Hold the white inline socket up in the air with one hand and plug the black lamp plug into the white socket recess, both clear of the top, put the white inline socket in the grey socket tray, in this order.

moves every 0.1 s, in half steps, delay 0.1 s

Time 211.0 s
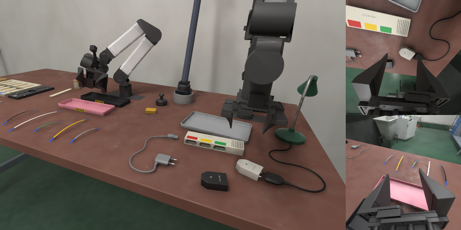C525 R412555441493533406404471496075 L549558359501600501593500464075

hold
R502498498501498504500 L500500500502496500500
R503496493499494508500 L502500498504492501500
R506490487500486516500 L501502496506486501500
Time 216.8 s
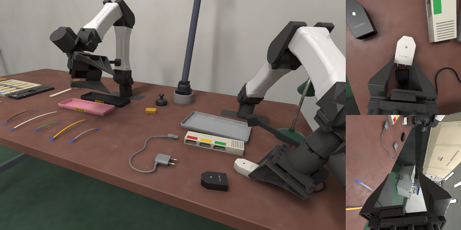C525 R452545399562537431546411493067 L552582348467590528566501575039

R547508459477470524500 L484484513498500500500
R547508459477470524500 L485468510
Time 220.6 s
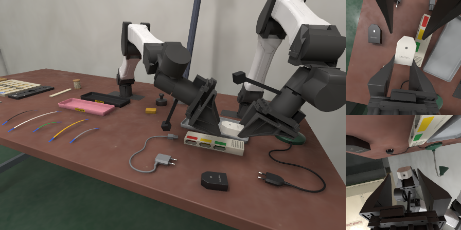C525 R536558361588542480520504598067 L543561360458590510524500597039

R519506493
hold
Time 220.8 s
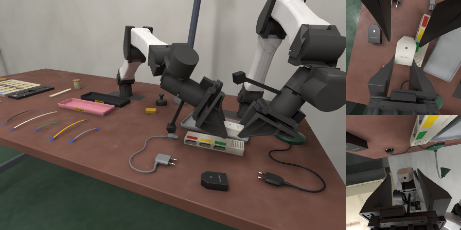C525 R540559360588543479520506598067 L543561360458590510524500597039

R504504499500500500500
hold
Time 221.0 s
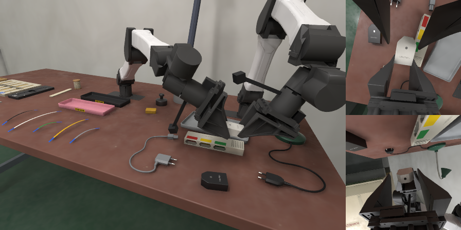C525 R540559359588543479520507598067 L543561360458590510524500597039

R504506501500500500460
R502508502500500500460
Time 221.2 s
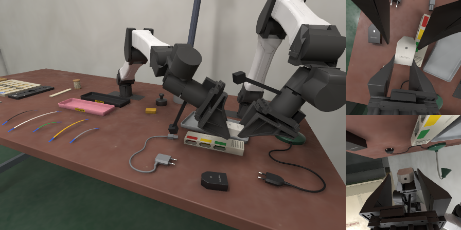C525 R540559359588542479520507598061 L543561360458590510524500597039

R502506502500500500460
R502504500500502502460 L497494505
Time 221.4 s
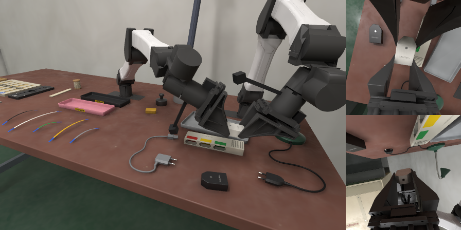C525 R540559360589542480519507598039 L543561359458590509524501597039

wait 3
R500502498
hold
hold
L497494505500500502515
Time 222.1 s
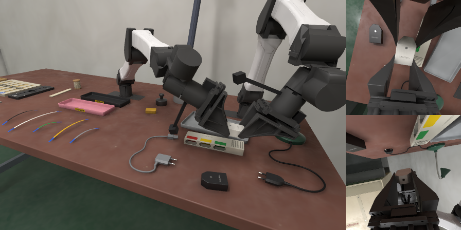C525 R540559360588542480519506598039 L543561359458590509524501597039

hold
hold
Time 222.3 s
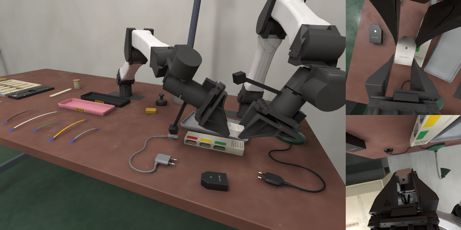C525 R540559359588542480519506598039 L543561359458590509524501597054

hold
L503494504
L514496500
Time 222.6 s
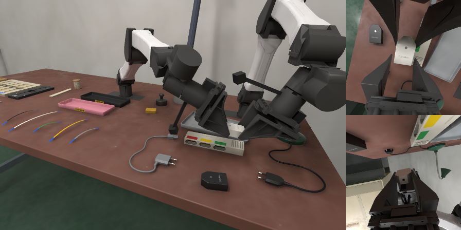C525 R540559359588542480519506598039 L543561359458590509523501597054

L533498493500502502500
L558502481500504502500
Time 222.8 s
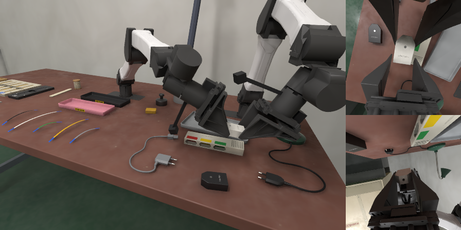C525 R540559359588542480519506598039 L545561360458590510524501597054

L573508461500510502500
L574514441500522502500
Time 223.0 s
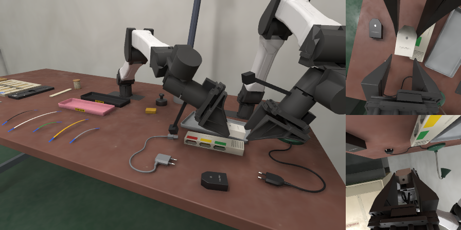C525 R540559359588542480519506598039 L552561357457590510526501597054

L568520425498530502500
L561528416496534503500
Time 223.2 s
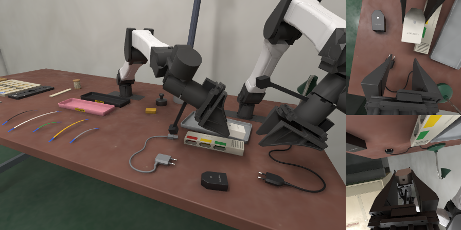C525 R540559359588542480519506598039 L556562352458590513532501595054

L548540426496530503500
L533554449498522502500
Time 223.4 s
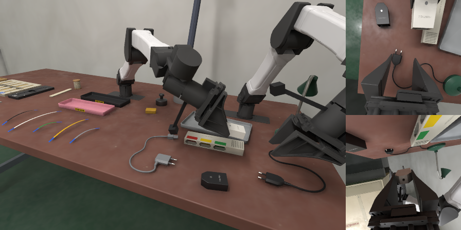C525 R540559359588542480519506598039 L561564345458590515541503591054

L518558473502514502500
L508550489504510501500
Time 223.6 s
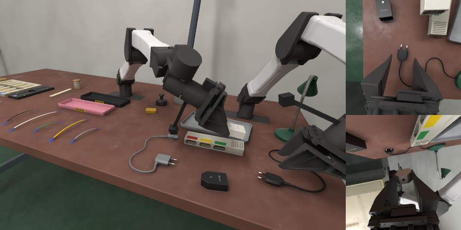C525 R540559359588542480519506598039 L564570340459589518547504588054

L505534493
L505518495502502500500
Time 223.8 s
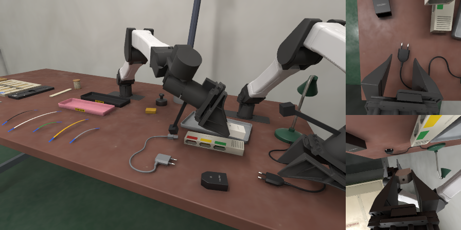C525 R540559359588542480519506598039 L564573340458589520549503587054

hold
hold
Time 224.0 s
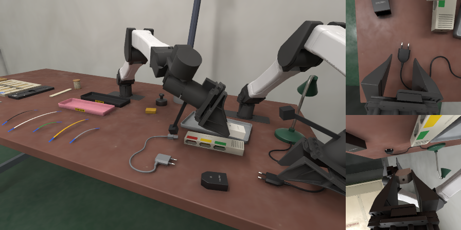C525 R540559359588542480519506598039 L564573340459589520549503587054

hold
L502512500502498498500
L502520502506498497500
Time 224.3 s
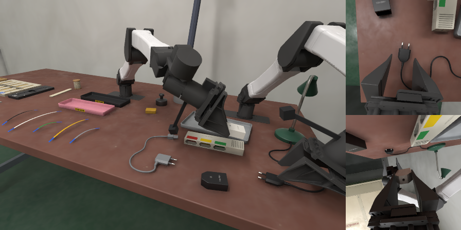C525 R540559359588542480519506598039 L564573339459589520549503587054

L505532503507496495500
L505540505509494495500
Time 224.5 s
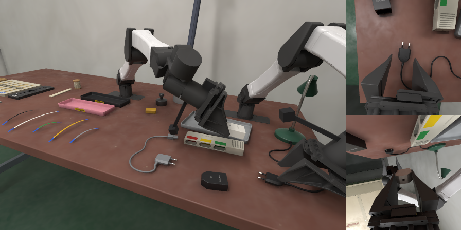C525 R540559359588542480519506598039 L564575339459589521549502587054

L505544503507494495500
L502544502
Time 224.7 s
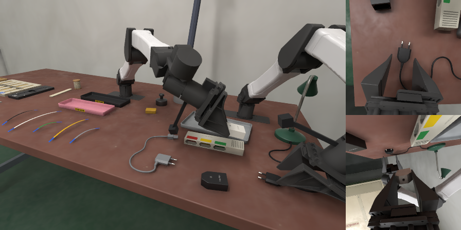C525 R540559359588542480519506598039 L564578340460589522547499588054

L502536502
L499526504
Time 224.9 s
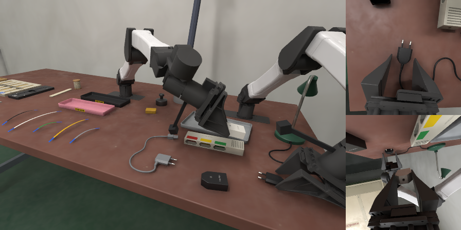C525 R540559359588542480519506598039 L565582340461589523546498589054

hold
hold
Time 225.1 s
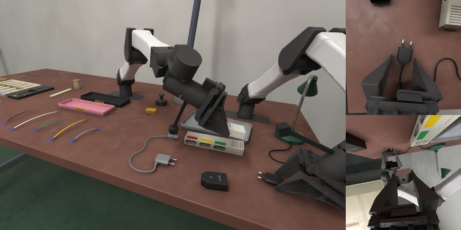C525 R540559359588542480519506598039 L564582340460589522546499589054

L503518504
L503518504504500497500
L499520504
hold
L503520504
L503520504504500497460
L501520504504500497460
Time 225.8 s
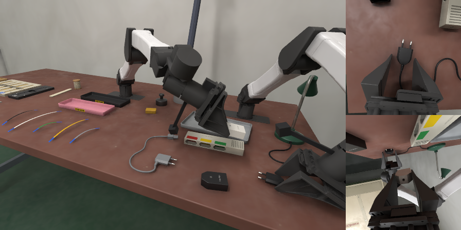C525 R540559359588542480519506598039 L564582340460589522546499589054

L503520504504500497460
L503520510506500497465
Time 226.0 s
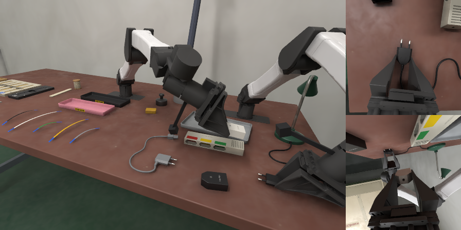C525 R540559359588542480519506598039 L564582339460589521546500589034

L503518508
L501502508
L501482510
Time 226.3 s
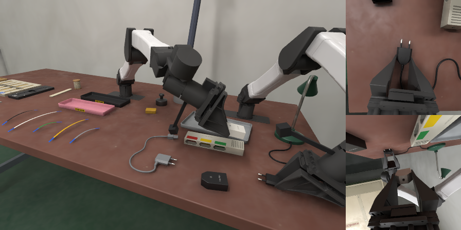C525 R540559359588542480519506598039 L564582339460589521546500589034

L507454517504496499500
L510430525502490502500
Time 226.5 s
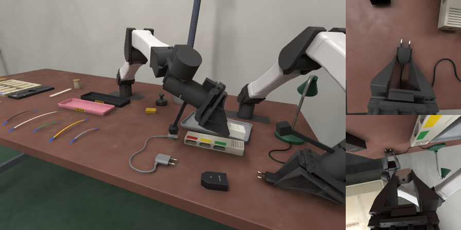C525 R540559359588542480519506598039 L565580341459588523545497589034

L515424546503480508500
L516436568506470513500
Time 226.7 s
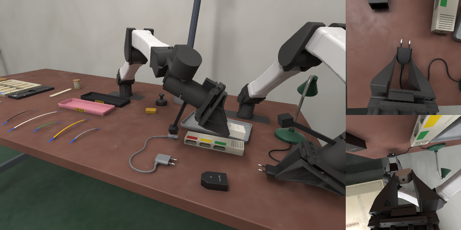C525 R540559359588542480519506598039 L565573344457588522541498591034

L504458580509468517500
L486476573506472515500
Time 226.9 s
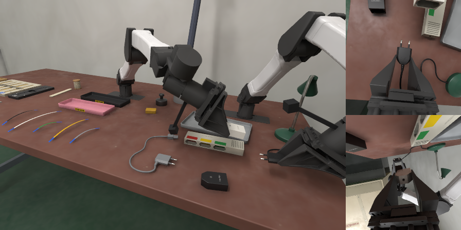C525 R540559359588542480519506598039 L567570349453586520534497594034

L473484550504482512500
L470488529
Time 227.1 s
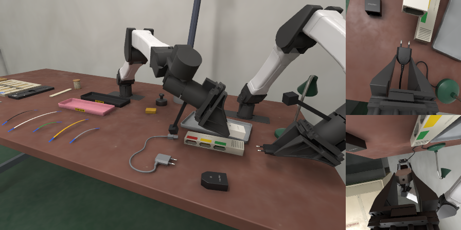C525 R540559359588542480519506598039 L565568355448584518527497596034

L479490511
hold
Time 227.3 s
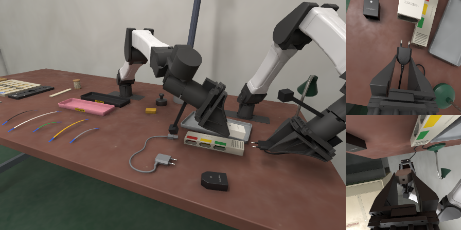C525 R540559359588542480519506598039 L563568357446583517525497597034

hold
hold
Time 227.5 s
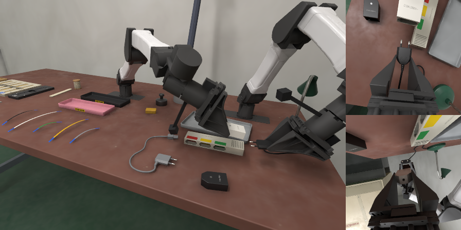C525 R540559359588542480519506598039 L562567357446583517525497597034

R500502498499500496500 L494492501500502502500
R499500496497502490500 L492486499501502504500
R502504500495500481500 L489478496501504506500
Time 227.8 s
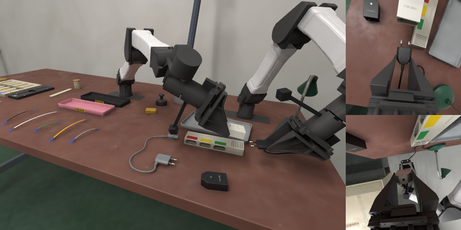C525 R540559359588542479520507598039 L562567357446583517525496597034

R498500500492500475500 L489470494499504508500
R496492499493500479500 L485466492499506510500
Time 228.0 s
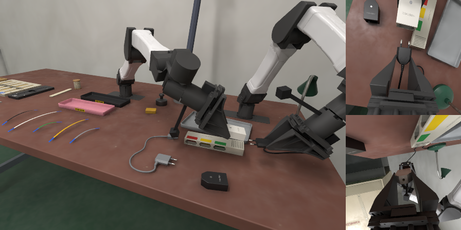C525 R540561359590538479520506598039 L562566357445582518526497597034

L481464495500506512500
L475472498
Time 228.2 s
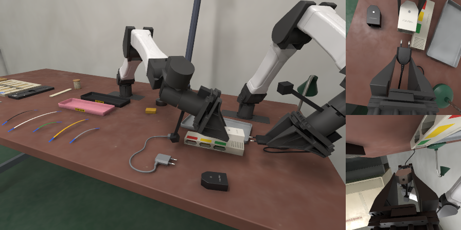C525 R540563359592531478521506598039 L560562356443580518528498596034

L474480502499502506500
L473488506
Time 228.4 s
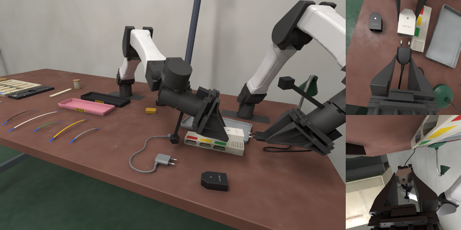C525 R540562359593531478521506598039 L558560356441579519529499596034

L471490508
L473492508
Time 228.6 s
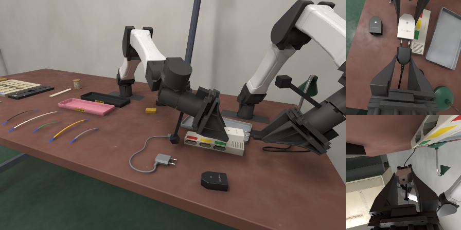C525 R540562359593531478521506598039 L556560356441579519529499596034

L471492510
L471494512
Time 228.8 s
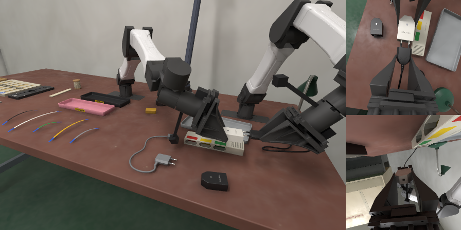C525 R540563359593531478521506597039 L556560356441579517529501596034

hold
L478492517
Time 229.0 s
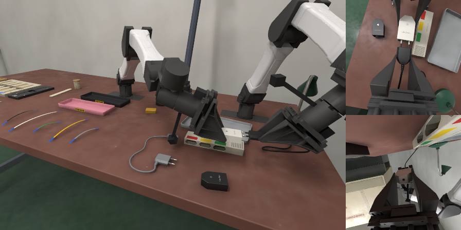C525 R539563358592531477522506597039 L554560355442580515528502596034

R511476504
hold
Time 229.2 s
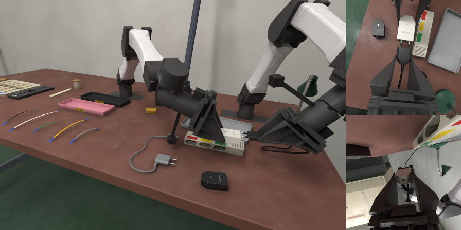C525 R538563358592531477522505597039 L554560355442580515528502596034

hold
R507472505 L482486517
R503470506 L482482515
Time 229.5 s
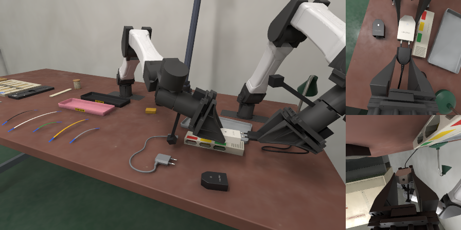C525 R538563358592531477522505597039 L554560355442580515528502596034

R495466507493496497500 L481478509505502505500
R489464508 L482474505501502506500
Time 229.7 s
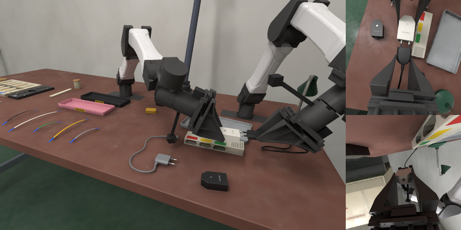C525 R538562359592531478522505597039 L554560356442580517529501596034

R489466510 L486476500
R493470507
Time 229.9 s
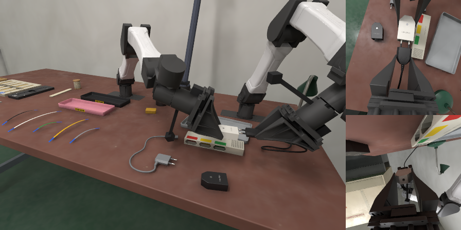C525 R536560359592531478521506598039 L553558356441579518529501596034

R494478503
R496486501498500498500 L496490499
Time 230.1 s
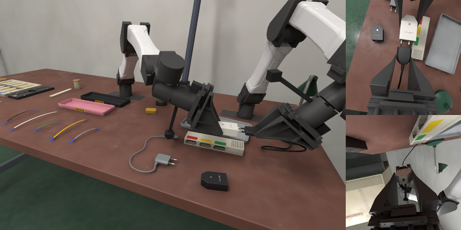C525 R536559360593530478520507598039 L552558356441579518530501596034

hold
hold
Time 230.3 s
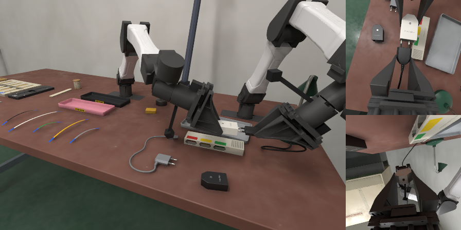C525 R536559361593530479520506598039 L552557356441579518530501596034

L497496505501498504500
L497500508503496506500
L488502514503496506500
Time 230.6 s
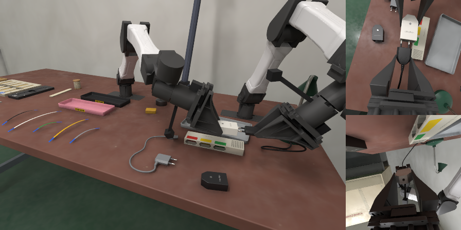C525 R536559360593531479520506598039 L552557356441579517529501596034

L480502515
L479498511
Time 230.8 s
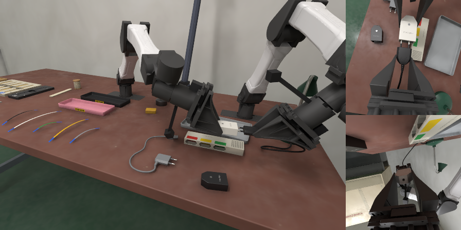C525 R536559360593531479520506598039 L551558357439578518529500596034

L483496507
L486496504
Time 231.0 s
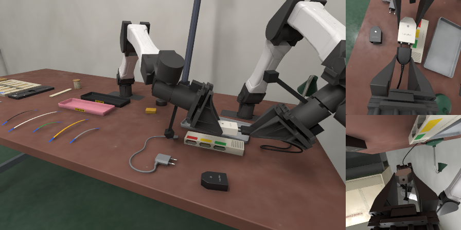C525 R536559360593531479520506598039 L549558358439577517528500596034

L492496503500500502500
hold
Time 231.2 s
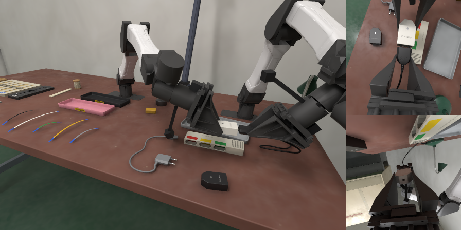C525 R536559360593531479520506598039 L549558359439577518528500596034

hold
L496496501
hold
L492498501
L490498501500502502500
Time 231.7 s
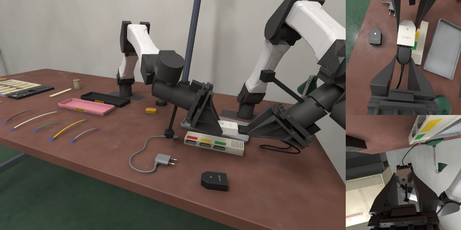C525 R536559360593531479520506598039 L549558359439577518528500596034

L486498502
L484496504
